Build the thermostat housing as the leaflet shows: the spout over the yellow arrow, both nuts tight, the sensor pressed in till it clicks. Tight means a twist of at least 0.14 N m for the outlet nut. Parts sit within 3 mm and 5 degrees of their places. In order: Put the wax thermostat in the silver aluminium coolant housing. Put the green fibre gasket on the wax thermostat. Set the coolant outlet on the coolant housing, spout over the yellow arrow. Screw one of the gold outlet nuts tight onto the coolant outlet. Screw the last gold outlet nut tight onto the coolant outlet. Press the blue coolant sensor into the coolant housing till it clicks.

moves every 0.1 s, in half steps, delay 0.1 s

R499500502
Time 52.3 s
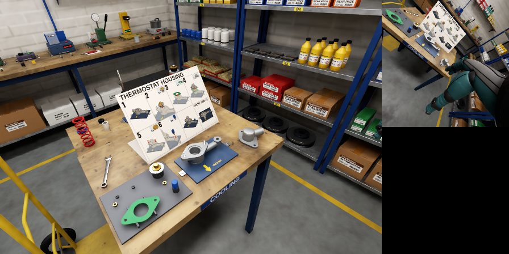C536 R603569323500600500448500585080t513490603i518589604m503590605e567538246

B503497502
B512491506
B523482511
B534473517
B543466521
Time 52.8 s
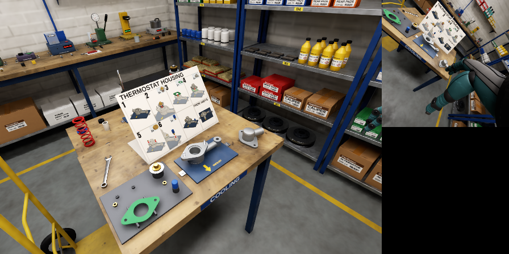C536 R602569331500600500446500584080t513490603i518589604m503590605e567538252

B549462524
B550461525
B549462524
B544466522
B537472518
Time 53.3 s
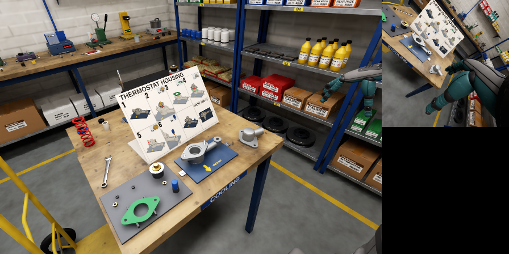C536 R596569365500600500439500579080t513490603i518589604m503590605e568538282

B526480513
B514489507
hold
hold
hold
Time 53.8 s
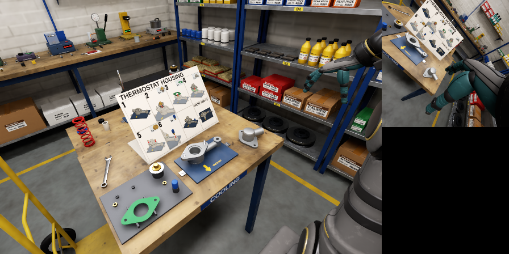C536 R593569377500600500437500577080t513490603i518589604m503590605e567538297

hold
R496500502
R486502501t500506501i500494501m500494500
R467504501t500511501i500489501m500488500
R435510502t500511501i500487501m500488500
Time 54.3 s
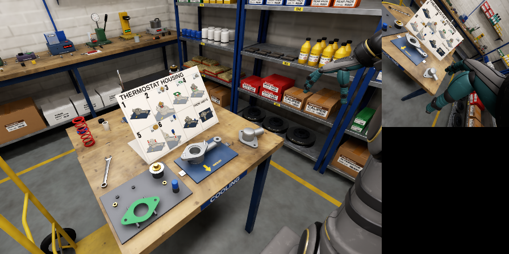C536 R592569377500600500437500577080t513493604i518585605m503586605e567538296

R405516502t500512500i500489500m500488500
R374522502t500511500i500489500m500488500
R355528502t500512500i500490500m500488500
R346532502t500512500i500489500m500488500
R344536502t500501500i500499500m500499500
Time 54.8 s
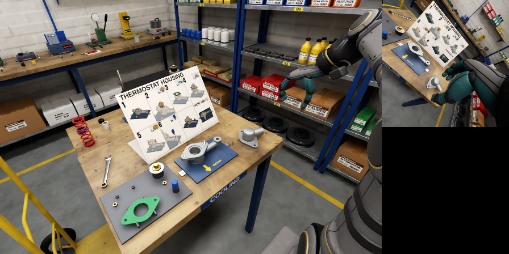C536 R569573377500600500437500577043t513511605i518567606m503567605e561537288

R345538503t501509499i500494499m500497499
R345542503t500501500i500496500m500497500
R346544502t500504500m500495500
R346548502t500506499i500496499m500498500
R346550502t501520495i500488497m500494498
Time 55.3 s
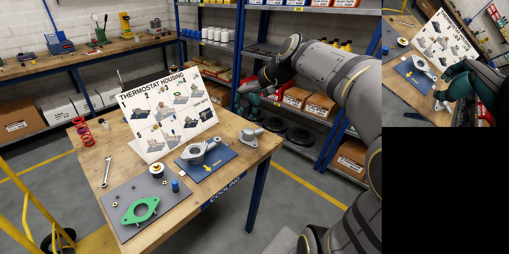C536 R536582377500600500437500578030t513517605i518560606m503561605e557537281

R348552503t500502500i500498500m500499500
R351554502t499495501i500504501
R351558502
R352562503t500495501
R352566503
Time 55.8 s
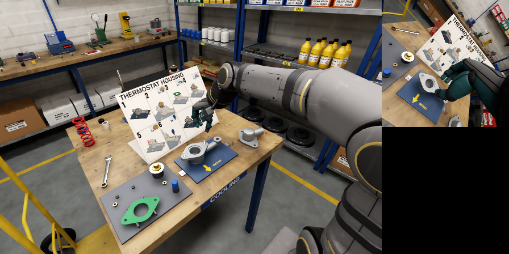C536 R504593378501600500437501578026t512520604i518559605m503559605e556537288

R355570502501502503500
R359574505
R367582503
R380586504e447544594
R406586503
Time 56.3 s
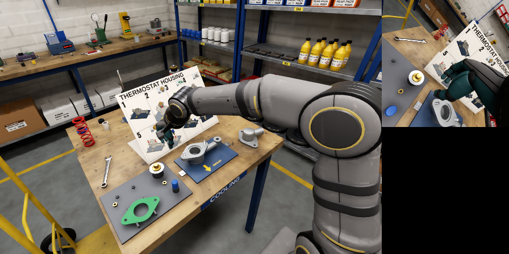C536 R475609378500600499437501578028t513519605i518560605m503559605e553541309

R434578504
R462562505
R483544504
R495524504
hold
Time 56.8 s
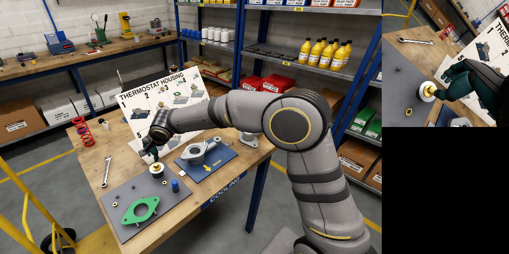C536 R463623378500600500438500578028t513519605i518560605m503559605e544548320

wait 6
R501500503
hold
hold
hold
R502508501
R502520501
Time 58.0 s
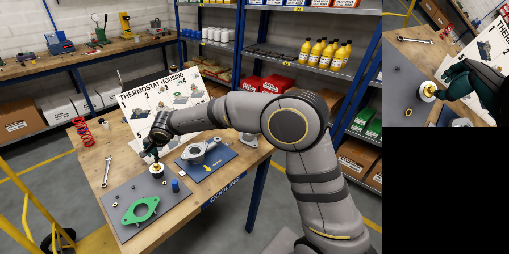C536 R463624378500600500438500578028t513519605i518560605m503559605e543548320

R502536501
R502546501
R502544501
R502532501
R500518500
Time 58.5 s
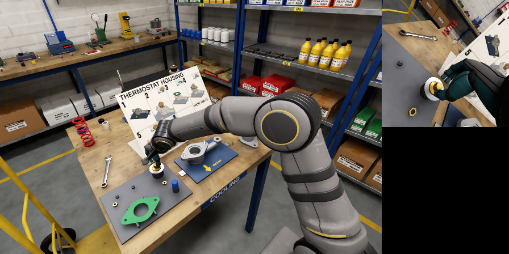C536 R463631378500600500438500578028t513519605i518560605m503559605e541550321

R500508500
hold
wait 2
Rt500506500i500495500m500495500
hold
Rt500506500i500495500m500495500
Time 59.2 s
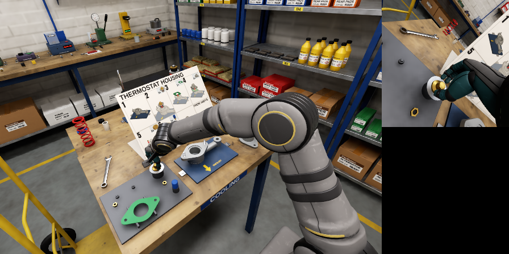C536 R463633378500600500438500578026t513520605i518559605m503558605e541550322

Rt500505500i500495500m500495500
Rt500505500i500495500m500495500
Rt500505500i500495500m500495500
Rt500500499i500499500m500495500
Rt500507498i500496499m500499499
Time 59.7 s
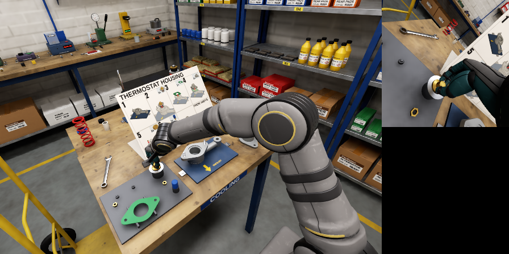C536 R463633378500600500438500578012t513526605i518552606m503551606e541550322

Rt501513496i499492497m500497498
Rt501514496m500498498
hold
Rt501513496i500492497m500496498
hold
Ri500491497
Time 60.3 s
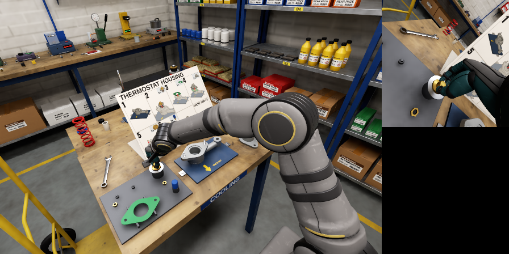C536 R463633378500600500438500578010t513528605i518551605m503550605e541550322

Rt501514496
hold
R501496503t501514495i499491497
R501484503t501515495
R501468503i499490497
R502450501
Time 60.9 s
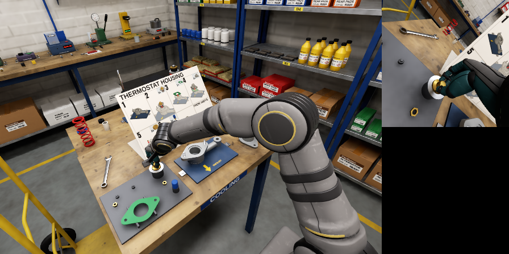C536 R463632378500600500438500578010t513528605i518551605m503550605e541550322

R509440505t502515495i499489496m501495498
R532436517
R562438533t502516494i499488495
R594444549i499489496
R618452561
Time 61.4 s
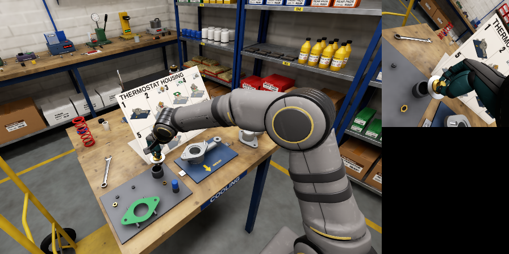C536 R467621381500600500438500578010t513528605i518551605m503550605e546547319

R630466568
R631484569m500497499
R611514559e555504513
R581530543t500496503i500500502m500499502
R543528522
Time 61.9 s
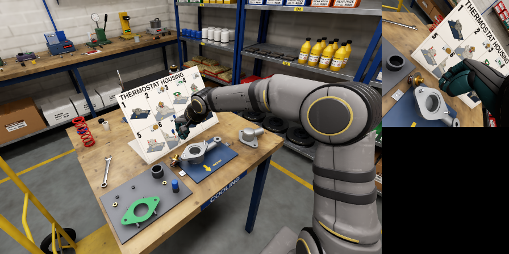C536 R493615394499600500438499578000t513538601i517545604m504545603e559544318

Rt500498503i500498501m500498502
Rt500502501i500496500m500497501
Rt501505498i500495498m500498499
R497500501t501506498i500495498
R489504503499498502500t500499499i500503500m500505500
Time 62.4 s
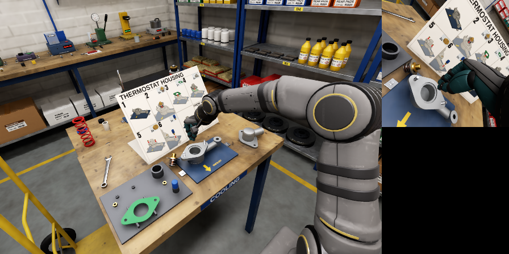C536 R498618397500600500438500578000t513535605i518544606m504543605e562545320

R475508506493496503500t500488500i501513501m500509500
R459516510483488508500t500483500i501516500m500513500
R447524514470478514500i500513499m500514500
R443532516459470521500t500491500i499507499
R446534519452464524500i499503500
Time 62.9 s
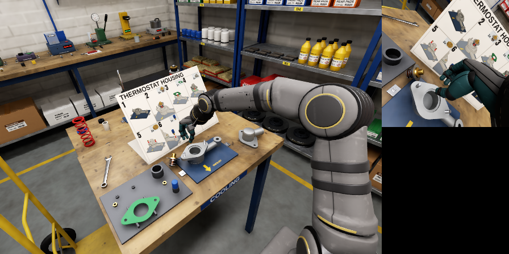C536 R492620397496600492433504574022t513522604i519557605m504556605e562550327

R452534517449464525500
R458534514453466523500
R466534510460472520500
R474534508469478516500
R482530506481486512500
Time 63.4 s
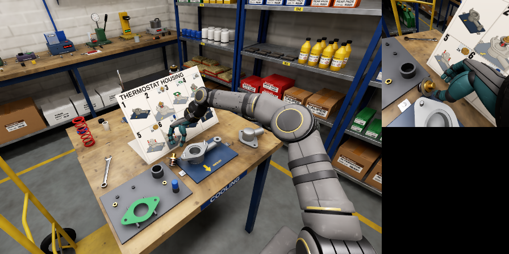C536 R482627400487589457416513552030t513518604i518561605m504561605e559574347

R491524504490494505500
R494514501496498502500
hold
R500500500
hold
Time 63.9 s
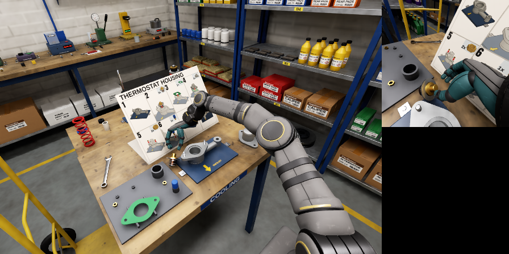C536 R479632400486584448412513545030t513518604i518561605m504561605e554583350

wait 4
R498498499
hold
hold
hold
R498512492
R498524485
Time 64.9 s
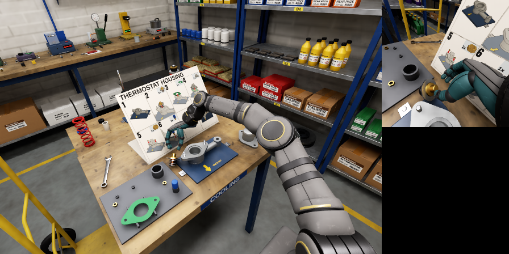C536 R479632400486584448412513546030t513518604i518561605m504561605e554583350

R496532479500498500500
R497528482
R497520486
hold
hold
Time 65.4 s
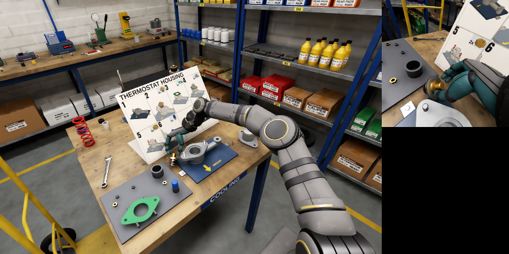C536 R478637396486584448412513545030t513518604i518561605m504561605e557583350

hold
Rt500502500i500497500m500498500
Rt500505500i500495500m500496500
Ri500495500m500496500
Rt500504500i500495500m500495500
Rt500503500i500495500m500496500
